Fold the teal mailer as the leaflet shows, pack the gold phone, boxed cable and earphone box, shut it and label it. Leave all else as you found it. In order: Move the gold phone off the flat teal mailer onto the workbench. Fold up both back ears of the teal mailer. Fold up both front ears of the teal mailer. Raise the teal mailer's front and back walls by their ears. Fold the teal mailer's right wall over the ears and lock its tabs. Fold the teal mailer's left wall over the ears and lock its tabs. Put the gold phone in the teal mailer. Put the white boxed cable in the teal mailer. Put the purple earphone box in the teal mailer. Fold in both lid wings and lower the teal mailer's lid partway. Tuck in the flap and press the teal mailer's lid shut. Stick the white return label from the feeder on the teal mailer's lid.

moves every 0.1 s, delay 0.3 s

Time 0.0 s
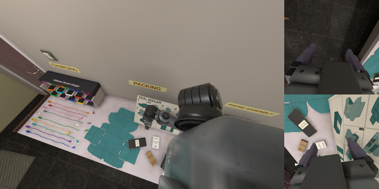C559 R515690295500600500527500596094e598638259 L386700165500600500527500596094e476649163 E426559

hold
E509502
E533506
E566511
E598517
E621521
E632524
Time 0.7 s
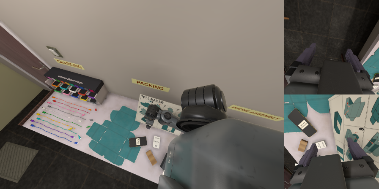C560 R518687295500600500531500595094e599635256 L383697172500600500531500595094e473646166 E433560

E629523
E611520
E580514
hold
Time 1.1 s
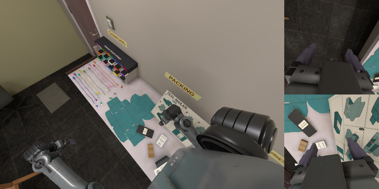C564 R546689287500600500571500570094e600637214 L370699239500600500571500570094e447648192 E464566

hold
hold
hold
hold
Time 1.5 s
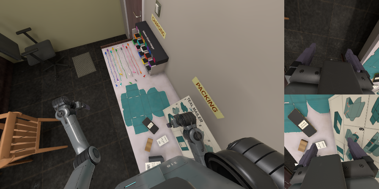C568 R559683267500600500593500536094e579631179 L378693294500600500593500536094e430642220 E480569

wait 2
R500499500 L500499500
R500493500e500493500 L500493500e500493500
R500485500e500485500 L500485500e500485500
R500479500e500480500 L500479501e500480500
R500475500e500480500 L500475500e500479500
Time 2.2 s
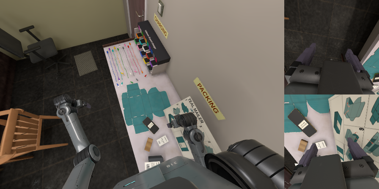C568 R560683264500600500594500534094e580631176 L380693293500600500594500534094e431641219 E480569

R500476500e500480500 L500476500e500479500
R500480500e500480500 L500479500e500480500
R500481500e500480500 L500481500e500480500
R500481500e500480500 L500481500e500480500
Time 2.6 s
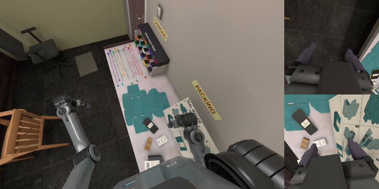C569 R560679263500600500594500534094e579628175 L379689293500600500594500534094e430638218 E480569

R500484500e500480500 L500484500e500480500
R500492500e500485500 L500492500e500485500
hold
hold
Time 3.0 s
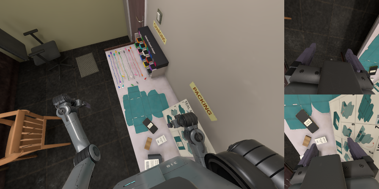C568 R560679265500600500594500535094e579627177 L379689294500600500594500535094e430638220 E480569

hold
hold
R494511504500508500500 L516506493500501500462
R488522508500516500500 L533513485500502499500
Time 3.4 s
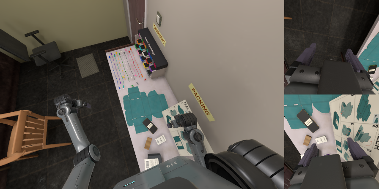C569 R562684260500600500594500535094e582632172 L381694288500600500594500535094e433642214 E480569

R488526509500519500500 L541517482500502498500
R486525509500519500500 L539516484501502499500
R485525510500518500500 L537515484500502499500
R487526509500518500500 L538516483500503499500
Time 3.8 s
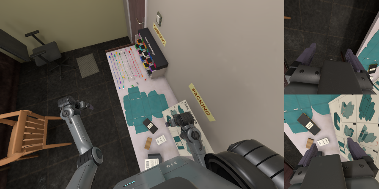C569 R559690262500600500598500520094e587635177 L391698284501600500594499533094e441647207 E480569

R486526509501519501500 L538516484500503499500
R486525509501519501500 L539516483500502498500
R486525509500518500500 L538515483501502498500
R486525509500518500500 L538515484500502499500
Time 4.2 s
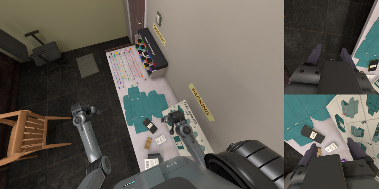C569 R553702267500600500600500491094e590639185 L408705277502600501595498530056e451651195 E480569

R487526509500519500500 L538516484500502499500
R486526509500519500500 L538516483500503498500
R486525509500518500500 L538516483
R487525510500518500500 L538515484501502499500
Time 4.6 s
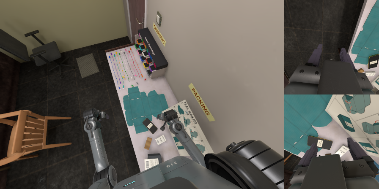C569 R547714270500600500593500463094e588643193 L425712270504600501596496527056e458652184 E480569

R486525509501518501500 L538515483501502499500
R487523508501517500500 L535514484500502499500
R492514505500510500500 L522509491500502499500
R497504503500503500500 L507503498
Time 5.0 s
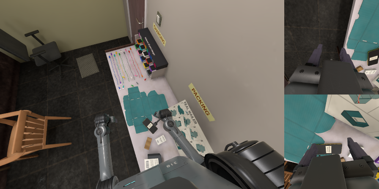C569 R540725275500600500578500438094e580647199 L442719262506600502597494523056e462651173 E480569

hold
hold
hold
B501502497
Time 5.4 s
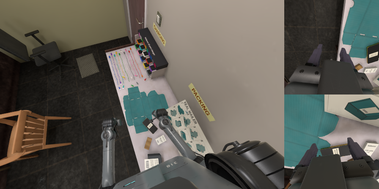C569 R538731276500600500570500428094e577648201 L450722259506600502597493522056e463651170 E480569

B502505490
B504509483
B506513476
B507516470
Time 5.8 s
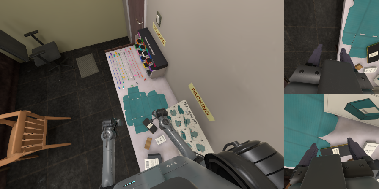C569 R538731276500600500569500428094e576648200 L450722260507600501598493521056e462651171 E480569

B508519464
B510522457
B512526451
B514528446
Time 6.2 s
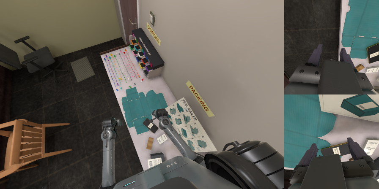C569 R535730281500600500567500426094e571647204 L447721267507600501598493518056e456650178 E480569

B515531442
B516533437
B517535432
B518537429
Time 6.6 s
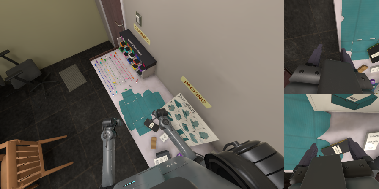C569 R540735279500600500566500425094e575652201 L452726266507600501598493516056e460655177 E480569

B519539426
B520540423
B520541420
B521541419
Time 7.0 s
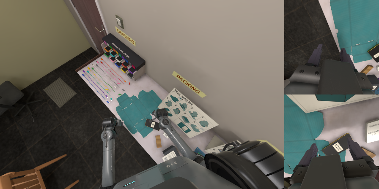C569 R535730281500600500565500424094e570648203 L447722269507600501599493515056e454651180 E480569

B522542418
B522543418
B521542418
B521542419
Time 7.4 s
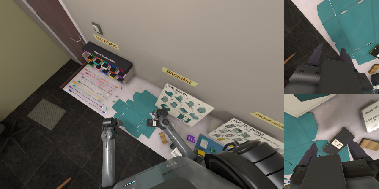C569 R536731280500600500565500424094e571649202 L448723268507600501599493515056e455651179 E480569

B520541420
B520540422
B520539425
B519538428
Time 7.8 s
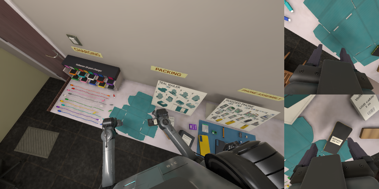C568 R533729281500600500565500424094e567647203 L444721269507600501599493515056e452650180 E480569

B517535431
B516533435
B515531440
B514529445
